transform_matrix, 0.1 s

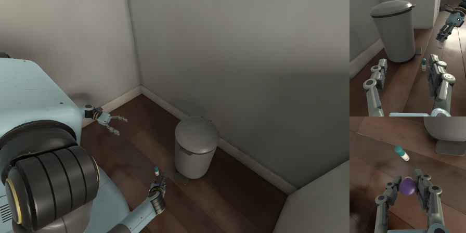R 384 -160 178, 43 47 -77, 45 -85 -27, 24. L 435 195 317, 39 -90 -22, -92 -35 -17, 75. Camera 190 -443 1079, 51 45 -73, 68 -73 2
right matrix: 0.784 0.449 0.430 0.384 0.227 -0.851 0.474 -0.160 0.578 -0.273 -0.769 0.178; gripper: 0.024
left matrix: -0.075 -0.920 0.386 0.435 -0.267 -0.354 -0.896 0.195 0.961 -0.170 -0.219 0.317; gripper: 0.075

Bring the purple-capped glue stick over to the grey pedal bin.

right matrix: 0.759 0.491 0.428 0.407 0.123 -0.753 0.647 -0.107 0.640 -0.438 -0.632 0.206; gripper: 0.016
left matrix: -0.087 -0.942 0.323 0.434 -0.348 -0.276 -0.896 0.142 0.934 -0.190 -0.304 0.287
